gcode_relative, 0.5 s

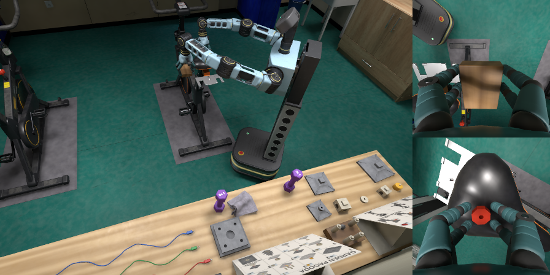R 598 -106 173, -17 19 -97, 89 -40 -23, 32, tips 19 -24 131, 19 24 131, -19 24 131, -19 -24 131. L 612 201 230, 0 0 -100, 79 61 0, 64, tips 19 40 131, 19 -40 131, -19 -40 131, -19 40 131. Base. Camera 85 1414 1206, 18 -60 -78, -94 -34 4

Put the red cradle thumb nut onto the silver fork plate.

T1 G91 G1 X-1.9 Y-0.1 Z-0.5 A0.0 B0.0 C0.0 S32.0
T2 G91 G1 X0.0 Y0.0 Z0.0 A0.0 B0.0 C0.0 S49.5
